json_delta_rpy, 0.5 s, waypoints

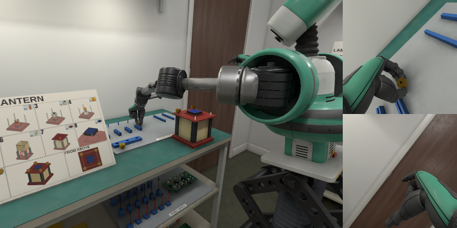R 564 -382 329, 65 0 -76, 76 -1 65, 72, tips 16 -12 123, 15 106 123, 6 44 74, -10 40 66, -21 39 59. L 737 205 26, 0 -1 -100, -99 16 0, 17, tips 14 -28 125, 25 -61 125, 7 -60 125, -10 -41 58, -21 -40 52. Base. Camera -177 728 416, 73 -61 -30, -63 -78 4

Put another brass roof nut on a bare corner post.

{"right": {"position": {"x": -0.1, "y": 0.0, "z": 0.1}, "thumb": {"thumb_x": 0.0, "thumb_y": -0.1, "thumb_z": 0.1}, "middle": {"middle_x": 0.0, "middle_y": 0.0, "middle_z": -0.1}, "little": {"little_x": 0.2, "little_y": 0.1, "little_z": 0.0}}, "left": {"position": {"x": -14.3, "y": -9.0, "z": 31.6}, "rotation": {"roll": 0.0, "pitch": 0.0, "yaw": 2.5}, "grip": 0.03, "thumb": {"thumb_x": 3.0, "thumb_y": -20.0, "thumb_z": -6.0}, "index": {"index_x": -2.3, "index_y": 10.9, "index_z": -3.0}, "middle": {"middle_x": -0.6, "middle_y": 9.1, "middle_z": -4.3}, "ring": {"ring_x": -0.9, "ring_y": -2.7, "ring_z": -2.5}, "little": {"little_x": 0.2, "little_y": -0.6, "little_z": -0.7}}}
